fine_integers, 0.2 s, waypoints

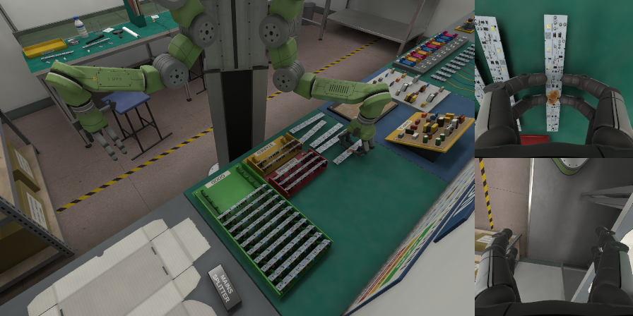R 277 -475 153, 0 0 -100, 67 74 0, 126, tips 18 -74 147, 18 74 147, -18 74 147, -18 -74 147. L 252 440 2, 0 0 -100, 82 58 0, 19, tips 18 17 130, 18 -17 129, -18 -17 129, -18 16 130. Base. Camera 914 -38 736, -67 1 -74, 7 100 -4
27700,-47496,15280,-11307,-29308,21,12610,1843,-7384,14667,1842,7365,14673,-1842,7365,14673,-1842,-7365,14673,25190,44042,190,-14461,-27856,24,1850,1812,1727,12974,1842,-1724,12947,-1842,-1711,12945,-1842,1642,12957,0,0,0

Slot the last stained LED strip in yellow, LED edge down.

27713,-47504,15282,-11303,-29300,11,12610,1843,-7381,14669,1842,7362,14675,-1842,7362,14675,-1842,-7362,14675,25221,44085,2579,-14470,-27844,3,1476,1812,1621,12861,1842,-1479,12882,-1842,-1453,12879,-1842,1332,12841,-8,2,-1
